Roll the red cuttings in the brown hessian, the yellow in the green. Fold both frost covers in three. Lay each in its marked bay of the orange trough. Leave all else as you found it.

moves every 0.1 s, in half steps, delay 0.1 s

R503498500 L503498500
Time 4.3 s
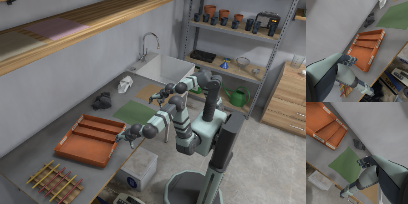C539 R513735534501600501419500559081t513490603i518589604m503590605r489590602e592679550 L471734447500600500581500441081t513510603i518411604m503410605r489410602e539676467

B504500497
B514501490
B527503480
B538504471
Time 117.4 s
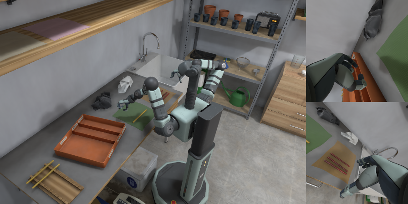C539 R552735617500600500429500571081t513490603i518589604m503590605r489590602e636696611 L447767556475593472595518475013t514479590i515443592m506463562r492466555e506682521

B500526515
B500514509
L506498503
hold
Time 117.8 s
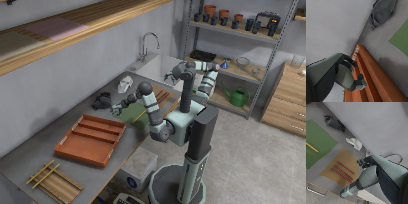C539 R541735609500600500427500568081t513490603i518589604m503590605r489590602e623696605 L438767543476593471596518479013t514479590i515443592m506463562r492466555e497682509

hold
hold
hold
L482498481501502501500
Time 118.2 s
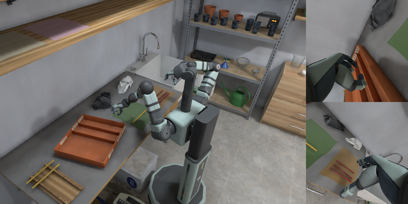C539 R543735610500600500427500568081t513490603i518589604m503590605r489590602e623696606 L440767545476592471596518478013t514479590i515443592m506463562r492466555e498682510

L468494467503506503500
L454490453504508504500
L441490443503508506500
L433490434503510506500
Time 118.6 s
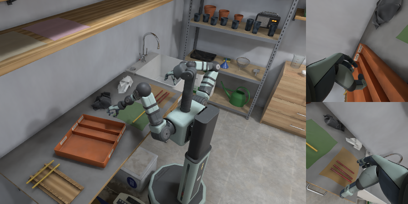C539 R543735610500600500427500568081t513490603i518589604m503590605r489590602e623696606 L431766537472592473594521475013t514479590i515443592m506463562r492466555e494681503

L430490428503510506500
L432492427504510507500
L433492425503508509500
L435492424501508507500
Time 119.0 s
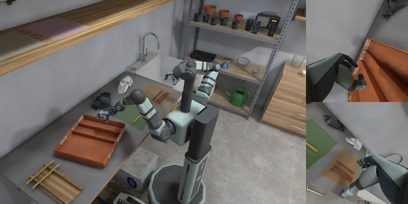C539 R542735610500600500427500568081t513490603i518589604m503590605r489590602e623696606 L416764522466591478591526468013t514479590i515443592m506463562r492466555e486681487

L436494425501508507500
L438496424501508507500e476528409
L438496421500508506500e490520432
L439496420499506504500e507502476
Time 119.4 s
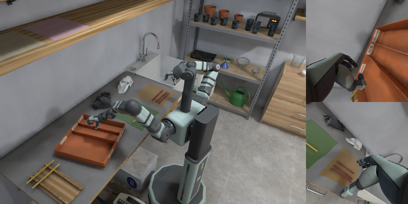C539 R542735610500600500427500568081t513490603i518589604m503590605r489590602e623696606 L399763503460589480587531462013t514479590i515443592m506463562r492466555e481686464

L440496421499504504500e506496497
L442494423500504506500e496504493
L442498420500504506500e487508498
L442500417499504504500e481510512
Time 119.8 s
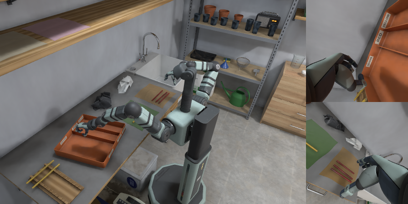C539 R542735610500600500427500568081t513490603i518589604m503590605r489590602e623696606 L388763488457588481585533460013t514479590i515443592m506463562r492466555e481686463

L442498420497504503500e474514522
L445500420496502504500e467522524
L449502419496502504500e461528521
L455508416496502504500e456536512
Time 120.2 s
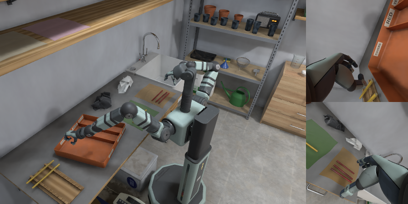C539 R542735610500600500427500568081t513490603i518589604m503590605r489590602e623696606 L375764470454586479583534457013t514479590i515443592m506463562r492466555e476690467

L457514413494502506500e458544488
L457520413494502506500
L459524415494502506500
L457528416494500503500
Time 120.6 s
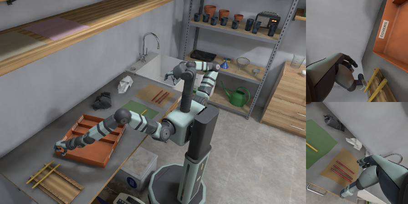C539 R542735610500600500427500568081t513490603i518589604m503590605r489590602e623696606 L363768449451583476581534453013t514479590i515443592m506463562r492466555e466702462

L456534423496500501500
L457544436
L461552446
L469548460
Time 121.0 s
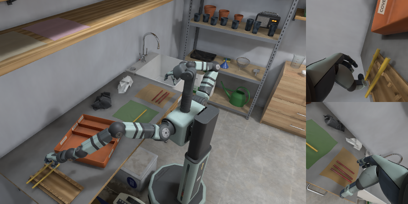C539 R542735610500600500427500568081t513490603i518589604m503590605r489590602e623696606 L355777435451583474581533453013t514479590i515443592m506463562r492466555e460715455

L481536471
L492516486
L501502496
L504496501
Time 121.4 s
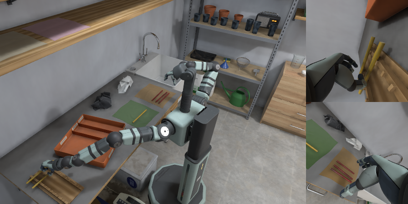C539 R542735610500600500427500568081t513490603i518589604m503590605r489590602e623696606 L351783430450583474582534453013t514479590i515443592m506463562r492466555e457730450

hold
L501498501
L500508497
L499516493501502501500
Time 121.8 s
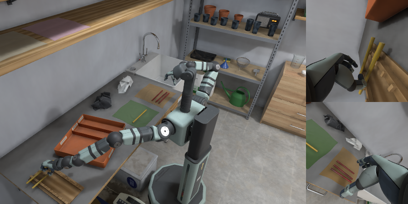C539 R542735610500600500427500568081t513490603i518589604m503590605r489590602e623696606 L351783430450583474581534453013t514479590i515443592m506463562r492466555e457730450

L500522492
L500522494
L500520497
L501520499
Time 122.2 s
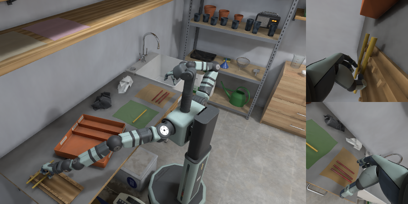C539 R542735610500600500427500568081t513490603i518589604m503590605r489590602e623696606 L350789428450583474581535453013t514479590i515443592m506463562r492466555e456736448

hold
L504502499
hold
hold
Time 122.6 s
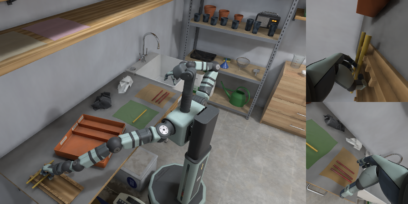C539 R542735610500600500427500568081t513490603i518589604m503590605r489590602e623696606 L350791428450582474581535453013t514479590i515443592m506463562r492466555e456739448

hold
hold
L506496503
L507494504
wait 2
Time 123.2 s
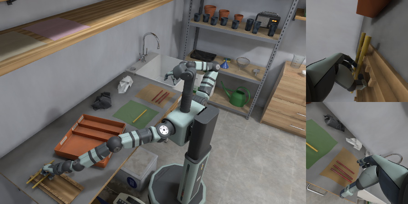C539 R542735610500600500427500568081t513490603i518589604m503590605r489590602e623696606 L350791428450582474581535453013t514479590i515443592m506463562r492466555e456738448

hold
L503500497
L501500496497500500500
hold
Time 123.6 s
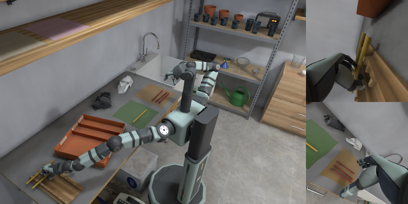C539 R542735610500600500427500568081t513490603i518589604m503590605r489590602e623696606 L350791428450582474581535453013t514479590i515443592m506463562r492466555e456738448

hold
hold
Lt500497500i500504500
Lt500495500i500505500
Li500505500
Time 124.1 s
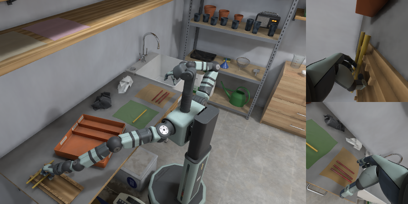C539 R542735610500600500427500568081t513490603i518589604m503590605r489590602e623696606 L350791428450582473581534452011t514478590i515445592m506463562r492466555e456738449

Li500505500
Lt500498500i500505500
Lt500498500i501505500
Lt500498500i501505500
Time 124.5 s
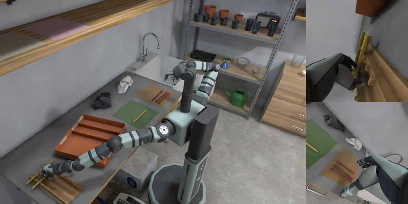C539 R542735610500600500427500568081t513490603i518589604m503590605r489590602e623696606 L350791428450582473581534452004t514474591i515450592m506463562r492466555e456738449

Lt500501500i500502499
Lt501498498i501503497m500500499r500500499
Li501503497m500500497r500500497
Lt501495498i501505498
Li500504499m500500497
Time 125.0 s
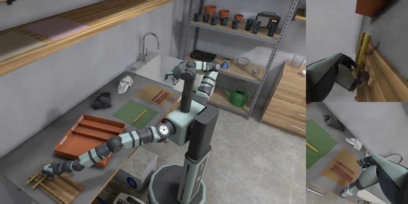C539 R542735610500600500427500568081t513490603i518589604m503590605r489590602e623696606 L350791428450582473581534452003t515474590i516452591m506463561r492466554e456738449

Lt500496499m500500497r500500498
Lr500500498
Lm500500497r500500498
hold
Lr500499498
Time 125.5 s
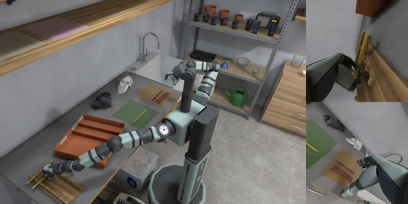C539 R542735610500600500427500568081t513490603i518589604m503590605r489590602e623696606 L350791428450582473581534452003t515473590i515453592m506463556r492466550e456738449

hold
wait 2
L503492500
L503486500
L503484500
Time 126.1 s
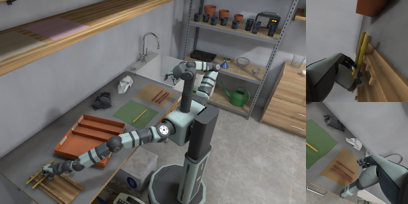C539 R542735610500600500427500568081t513490603i518589604m503590605r489590602e623696606 L350790428450582473581534452003t515473590i515453592m506463555r492465549e456738448

L503484500
L503482500
L503482500
L503484500
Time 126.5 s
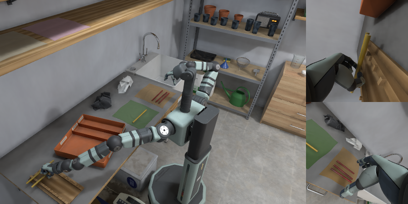C539 R542735610500600500427500568081t513490603i518589604m503590605r489590602e623696606 L350787427450582473581534452003t515473590i515453592m506463555r492465549e456736448

L504484501
L504482501
L503484500
hold
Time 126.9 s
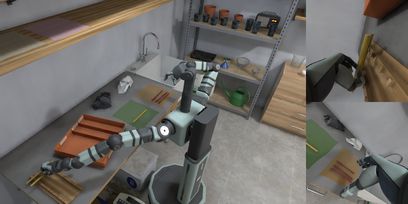C539 R542735610500600500427500568081t513490603i518589604m503590605r489590602e623696606 L350784428450582474581534452003t515473590i515453592m506463555r492465549e456734449

L504496499
hold
hold
L501484504
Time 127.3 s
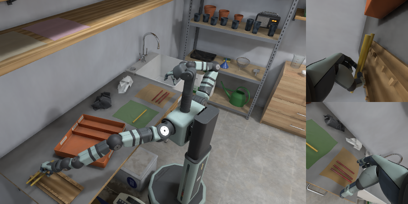C539 R542735610500600500427500568081t513490603i518589604m503590605r489590602e623696606 L350784427450582473581534452003t515473590i515453592m506463555r492465549e456734449

L503468509
L504454516
L507444521
L514446531e514438514
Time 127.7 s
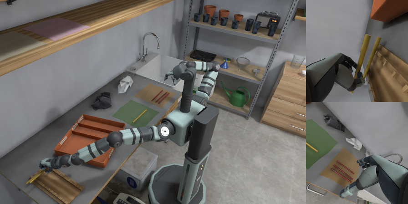C539 R542735610500600500427500568081t513490603i518589604m503590605r489590602e623696606 L350776431450582474581534452003t515473590i515453592m506463555r492465549e457726451

L523452544500498500500
L536460557499496499500
L547468566499496499500
L553476572499496499500
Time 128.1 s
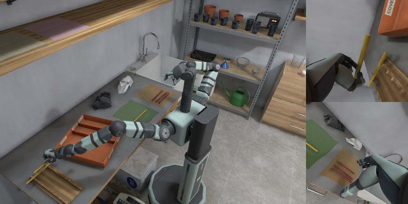C539 R542735610500600500427500568081t513490603i518589604m503590605r489590602e623696606 L357768443451582473582534453003t515473590i515453592m506463555r492465549e462708458

L554482573499496496500
L555486574499496496500
L554488576499496496500
L554490576499494496500
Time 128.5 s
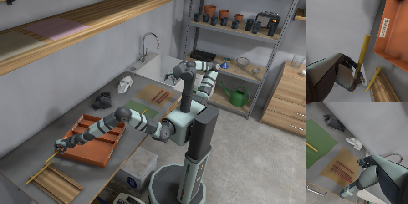C539 R542735610500600500427500568081t513490603i518589604m503590605r489590602e623696606 L367765457453583471584532455003t515473590i515453592m506463555r492465549e468698467

L553492577499496496500
L551494576499496496500
L551496576499496496500
L547498577499496496500
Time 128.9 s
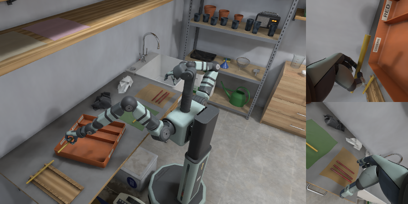C539 R542735610500600500427500568081t513490603i518589604m503590605r489590602e623696606 L377763473456584468586529458003t515473590i515453592m506463555r492465549e475689479

L544500580497498494500
L541500580497498494500
L540500581497496494500
L538500583497496494500
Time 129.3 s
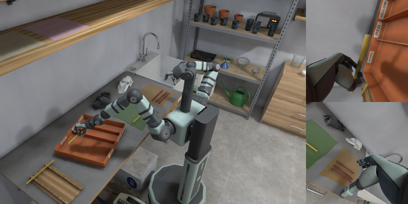C539 R542735610500600500427500568081t513490603i518589604m503590605r489590602e623696606 L387763491460585466588525459003t515473590i515453592m506463555r492465549e482685493

L536498583497498494500
L536498583497498494500
L537500581497498494500
L540500581499498496500
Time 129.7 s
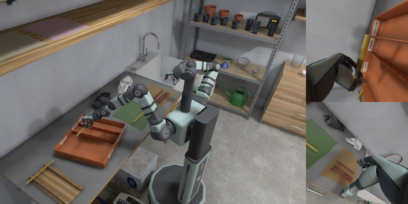C539 R542735610500600500427500568081t513490603i518589604m503590605r489590602e623696606 L395763510464586463590520461003t515473590i515453592m506463555r492465549e489685506

L541498580500498497500
L546498576
L550500571499500499500
L558504566e534502523
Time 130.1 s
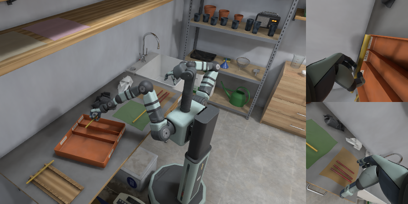C539 R542735610500600500427500568081t513490603i518589604m503590605r489590602e623696606 L404763527466586462590519462003t515473590i515453592m506463555r492465549e497686516

L566506559e521494502
L573508549e513490490
L576512541e506490489
L580514534e500492489
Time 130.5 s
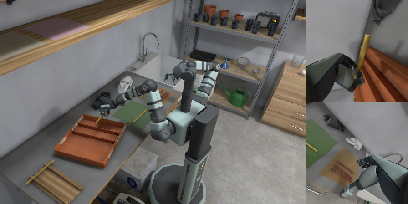C539 R543735610500600500427500568081t513490603i518589604m503590605r489590602e623696606 L421765541467586462591518462003t515473590i515453592m506463555r492465549e504685518

L583514531e506496494
L586516525500502500500e504498499
L586516520e500500500
L582516515e503502506
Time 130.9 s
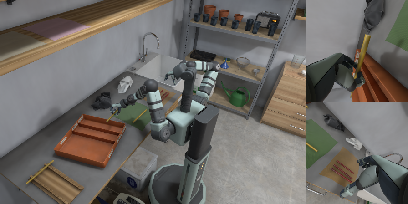C539 R543735610500600500427500568081t513490603i518589604m503590605r489590602e623696606 L440769547466586463590519461003t515473590i515453592m506463555r492465549e505683516

L578516511499502499500e504506510
L564512508e497506508
L547510505e491508508
L525506500e493506507
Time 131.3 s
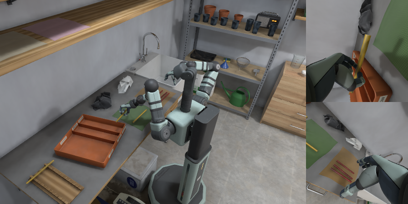C539 R543735610500600500427500568081t513490603i518589604m503590605r489590602e623696606 L453771550466586462590518460003t515473590i515453592m506463555r492465549e505684518

Le497504503
hold
hold
L501498499
hold
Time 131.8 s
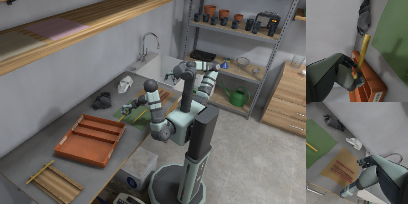C539 R543735610500600500427500568081t513490603i518589604m503590605r489590602e623696606 L455772550467586462590518461003t515473590i515453592m506463555r492465549e504685518

B498496497
B491486488
B481473476
L511494500 B474463467
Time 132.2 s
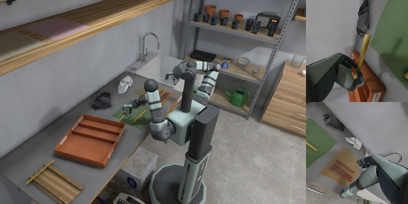C539 R545735611500600500428500569081t513490603i518589604m503590605r489590602e627696606 L457773552467587463590517459003t515473590i515453592m506463555r492465549e507685520

B472459464
B474462467
L493502498500500500500 B481472476
B490486488
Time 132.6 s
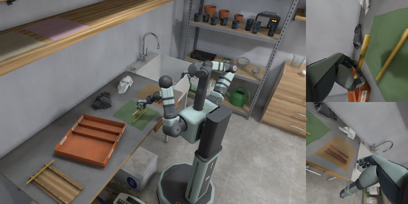C539 R582735618499600500436499577081t513490603i518589604m503590605r489590602e661696603 L487771569461586467584518449003t515473590i515453592m506463555r492465549e532685532

hold
hold
hold
L510496502
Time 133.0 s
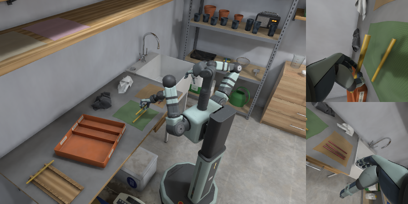C539 R582735617500600500436500577081t513490603i518589604m503590605r489590602e661695602 L487772570462586467584518449003t515473590i515453592m506463555r492465549e532685532

hold
hold
hold
hold
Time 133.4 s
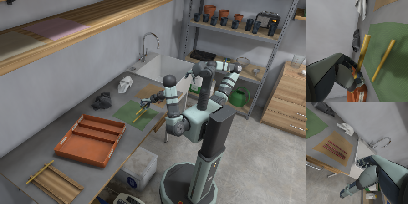C539 R584735618499600500437500577081t513490603i518589604m503590605r489590602e662696602 L489772570461586467584518449003t515473590i515453592m506463555r492465549e533685532

hold
L501508499
L501520499
L501534499
